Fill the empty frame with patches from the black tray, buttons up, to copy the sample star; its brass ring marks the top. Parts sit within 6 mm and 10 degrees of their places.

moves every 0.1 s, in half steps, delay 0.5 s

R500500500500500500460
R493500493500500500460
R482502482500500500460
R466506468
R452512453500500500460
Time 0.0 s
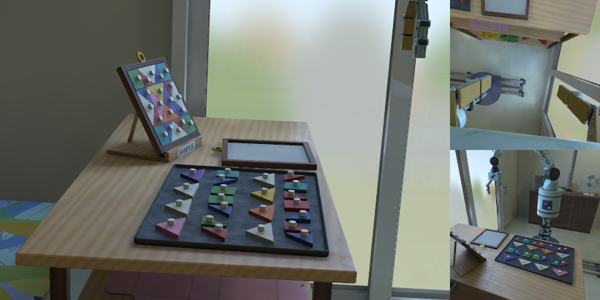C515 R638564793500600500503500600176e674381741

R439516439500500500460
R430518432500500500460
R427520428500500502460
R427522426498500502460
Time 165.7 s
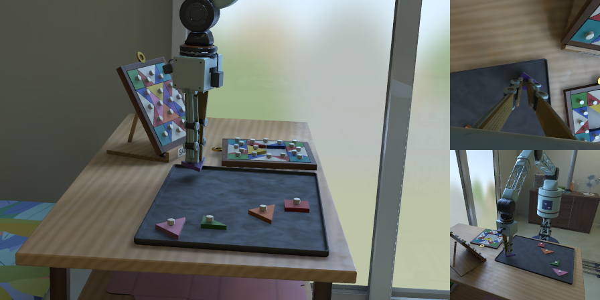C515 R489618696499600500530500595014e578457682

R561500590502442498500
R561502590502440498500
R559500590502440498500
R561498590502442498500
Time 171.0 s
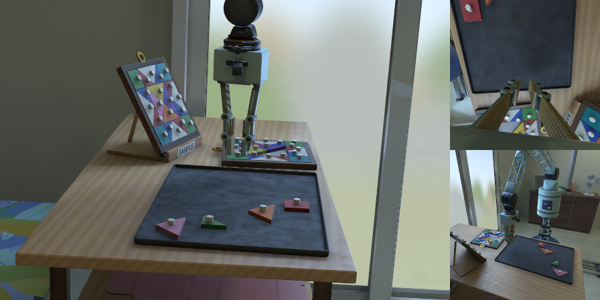C515 R512616695501600501404500526025e585440680

R466502395
R466500395
R466500393
R466500395
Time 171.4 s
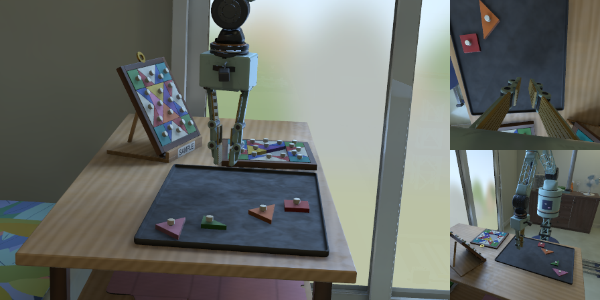C515 R505615672501600501404501527025e582443665

R466502395
R466500395
R466500393
R468502395
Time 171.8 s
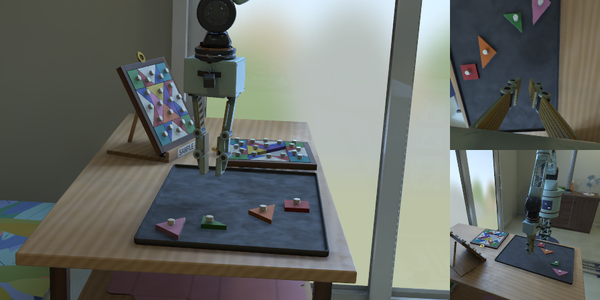C515 R497615650501600501404501527025e580448650

R469504405
R472506415
R476510430
R484512447
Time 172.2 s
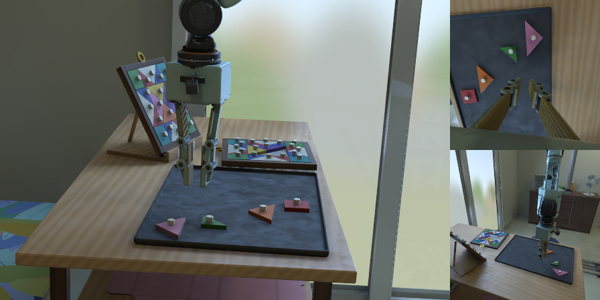C515 R490615627501600501404501526025e578456636

R488510467
R492508481
R497506492
hold
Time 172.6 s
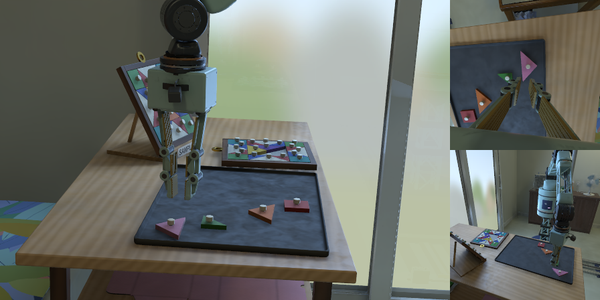C515 R484616607501600501404501526025e577465625

hold
hold
R500516500
R500530500
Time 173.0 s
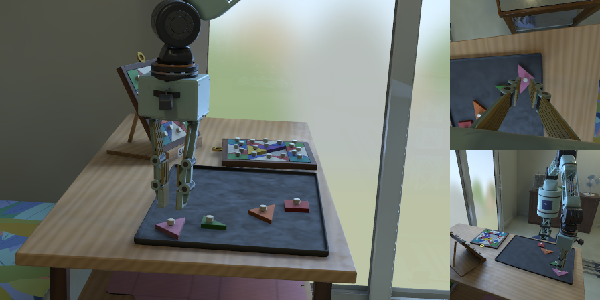C515 R482618600501600501404501526025e577469622

R498538500
R498530500
R500522502
R500516500
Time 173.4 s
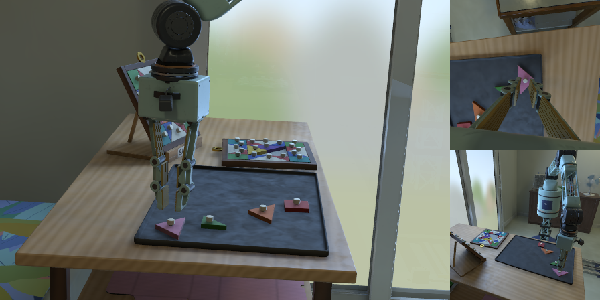C515 R482618600500600500404500526025e577469622

R500506500
hold
hold
R500500500500500500485
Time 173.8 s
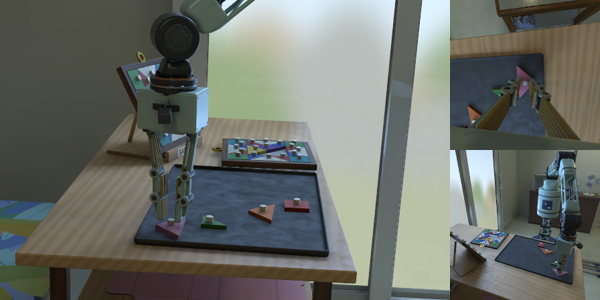C515 R481625600501600500404501526025e576474622

R500500500
hold
hold
hold
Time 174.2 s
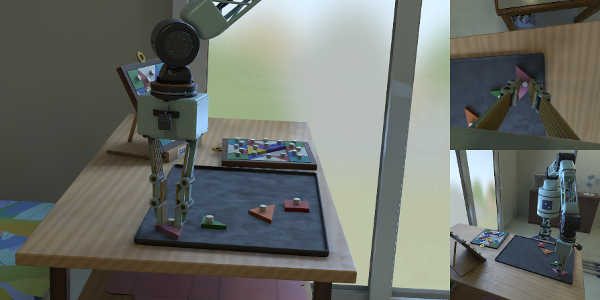C515 R481627600500600500404500526025e576475622

hold
R500500500500500500495
hold
hold
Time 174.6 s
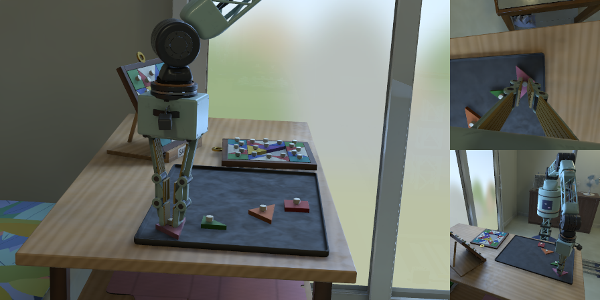C515 R481627600500600500404500526014e576475622

R500478500
R502456502
R506446515500504500500
R512458533500510500500
R519470556500516498500
R527478573500520498500
R532490589500524498500
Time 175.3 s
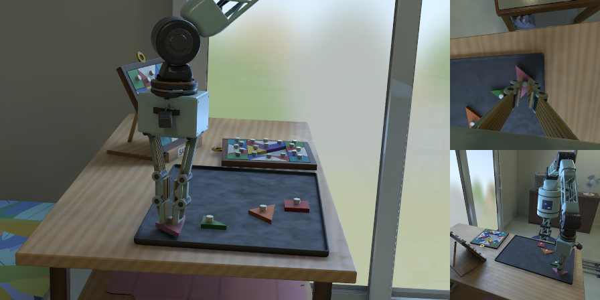C515 R482622600500600500404500526014e576471622

R535498599500528498500
R538500602500530498500
R538500602502530496500
R538498602502530496500
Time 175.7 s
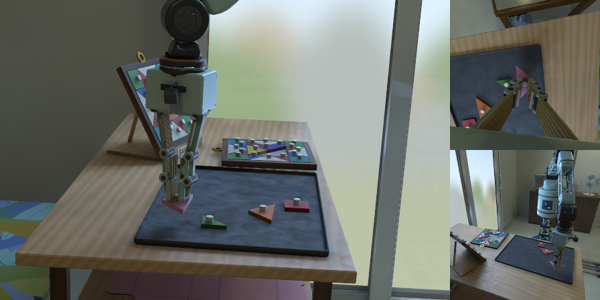C515 R485615611499600500407499537014e578459629

R536498601502530498500
R538500602502530498500
R536500603502528498500
R536500603502528498500
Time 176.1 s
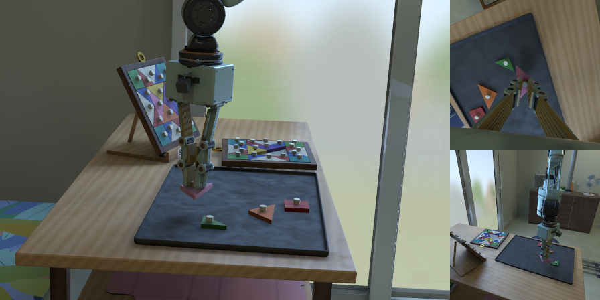C515 R493615633499600499417500556014e580449643

R538500602502530498500
R538500600502530498500
R536498601502528498500
R536498601502528498500
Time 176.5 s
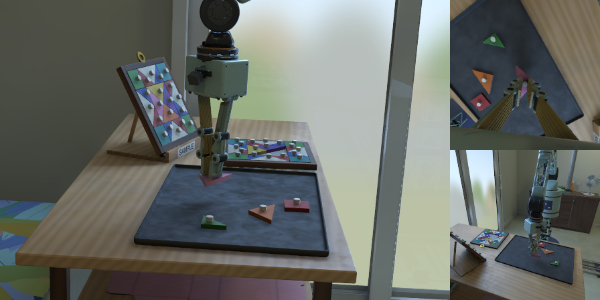C515 R501615655499600499432500573014e582443657

R536502603502530498500
R538500602502530498500
R538500602502530498500
R538500600504528498500
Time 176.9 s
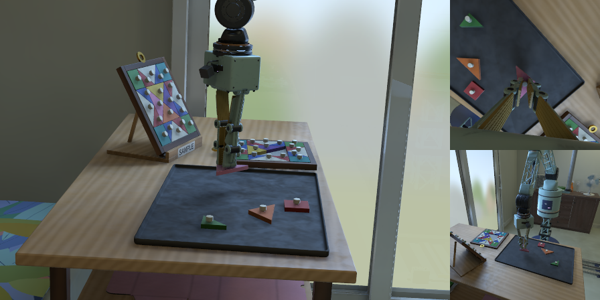C515 R509615677499600499449501586014e584438671

R536500601504528498500
R536498601502530500500
R536498603502530500500
R538500602502528500500
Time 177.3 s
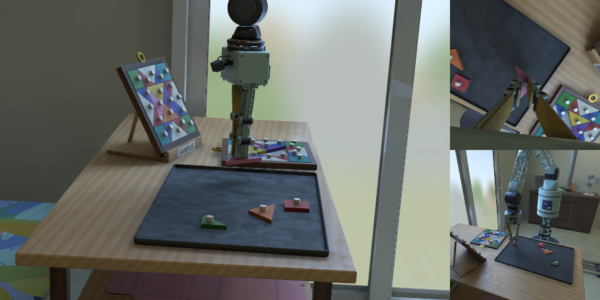C515 R517615699499600499470501595014e588436686

R538502600502528498500
R535504593502528498500
R530508583502524498500
R524514566504518500500
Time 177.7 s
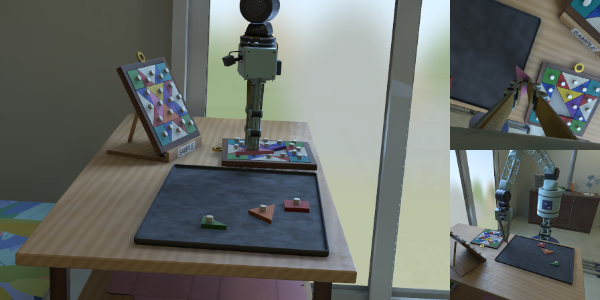C515 R525615721499600499492501600014e592435701

R518516550504514500500
R512514533502510500500
R506510519502506500500
R503506508
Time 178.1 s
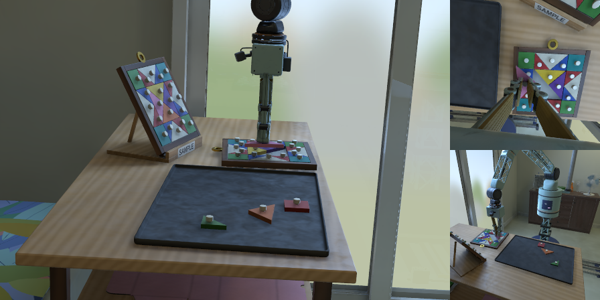C515 R533616741500600499512501599014e597436715

hold
hold
hold
R500512500
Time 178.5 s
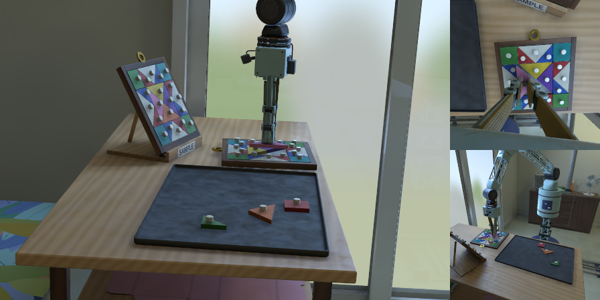C515 R536618749500600499520501598014e598438721

R500524502
R500528502
R498522500
R496516498
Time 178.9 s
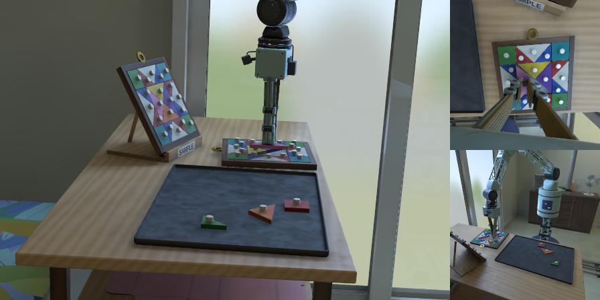C515 R536619749500600500520500598014e598438720

R496514496
hold
R500504498500500500511
R500502500
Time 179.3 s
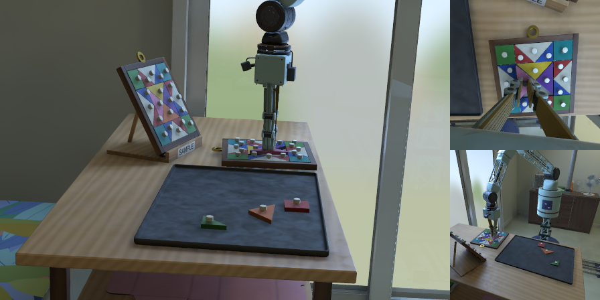C515 R536624750500600500520500598014e596442721

hold
hold
hold
hold
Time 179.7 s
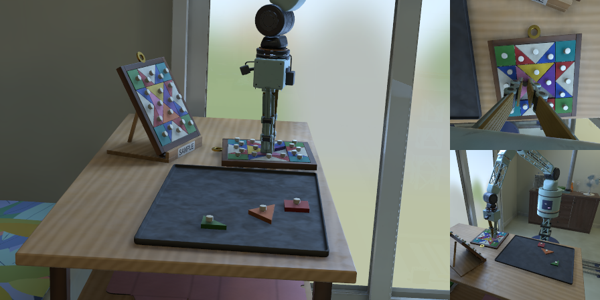C515 R535626749500600500520500598014e595444721

R500480500
R500462498
R500454484
R498464466
R495474442
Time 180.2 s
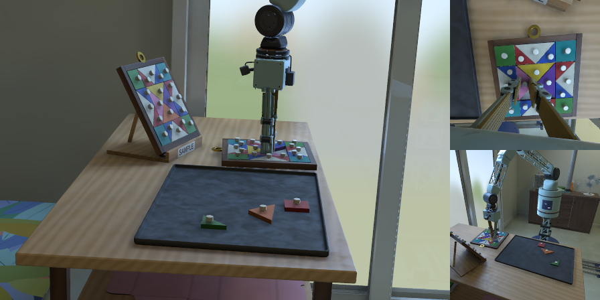C515 R535626749500600500520500598025e595444721

R495482424
R493492406
R494498398
R494500394
